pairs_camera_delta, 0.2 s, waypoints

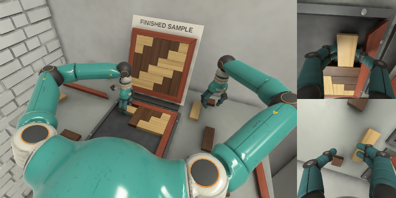R 324 25 894, -3 75 67, -100 4 -9, 49, tips 0 -34 145, 12 33 147, -12 33 147. L -111 48 927, -2 75 66, 37 -60 71, 39, tips 0 28 145, 12 -28 146, -12 -28 146. Base. Camera 680, 3 -75 -66

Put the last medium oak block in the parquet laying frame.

R: position x=+0 y=+0 z=+0 grip=+1 thumb thumb_x=+0 thumb_y=+1 thumb_z=+0 index index_x=+0 index_y=+0 index_z=+0 middle middle_x=+0 middle_y=-1 middle_z=+0 | L: position x=+0 y=-2 z=-2 rotation rx=+2.1 ry=+0.4 rz=-0.4 grip=-1 thumb thumb_x=+0 thumb_y=+2 thumb_z=+0 middle middle_x=+0 middle_y=-1 middle_z=+0 | base forward=+0 left=+0 turn_left=+0.0
